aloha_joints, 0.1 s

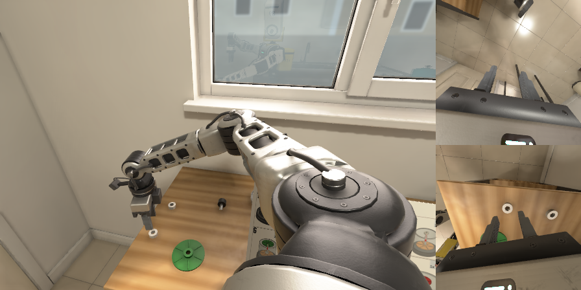R joints 76 56 -101 78 -94 67 -9, 476 -371 862, 0 0 -100, 54 -84 0, 41. L joints 94 63 -70 121 104 -109 91, 350 250 1138, 0 0 -100, -50 87 0, 49. Torso joints 477. Base. Head -62 29. Camera 82 -80 1376, 41 -77 -49, -88 -47 0
[1.645, 1.093, -1.224, 2.112, 1.821, -1.902, 1.592, 0.44, 1.334, 0.979, -1.758, 1.369, -1.633, 1.171, -0.160, 0.37, 0.477, 0.000, 0.000, 0.000, -1.083, 0.510]

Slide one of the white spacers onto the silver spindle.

[1.645, 1.093, -1.224, 2.112, 1.821, -1.902, 1.592, 0.44, 1.321, 0.972, -1.759, 1.357, -1.634, 1.158, -0.163, 0.37, 0.477, 0.000, 0.000, 0.000, -1.083, 0.510]
